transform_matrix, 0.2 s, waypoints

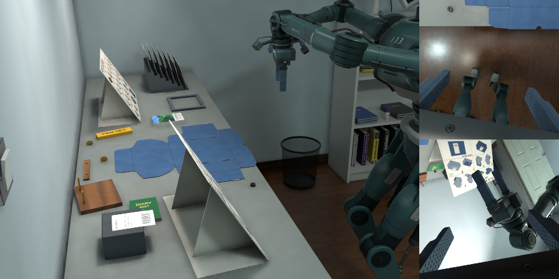R 458 -113 393, 35 92 -19, -88 39 28, 110. L 493 55 307, 0 0 -100, 0 -100 0, 110. Base. Camera 670 1619 786, 4 -92 -40, -100 -3 -4
right matrix: -0.329 -0.878 0.347 0.458 -0.074 0.390 0.918 -0.113 -0.941 0.276 -0.194 0.393; gripper: 0.110
left matrix: 1.000 0.000 0.000 0.493 0.000 -1.000 0.000 0.055 0.000 0.000 -1.000 0.307; gripper: 0.110
base: 0.000 0.000 0.000

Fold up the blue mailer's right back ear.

right matrix: -0.625 -0.544 0.559 0.505 0.336 0.459 0.822 -0.128 -0.704 0.702 -0.104 0.389
left matrix: 1.000 0.000 0.000 0.493 0.000 -1.000 0.000 0.054 0.000 0.000 -1.000 0.308
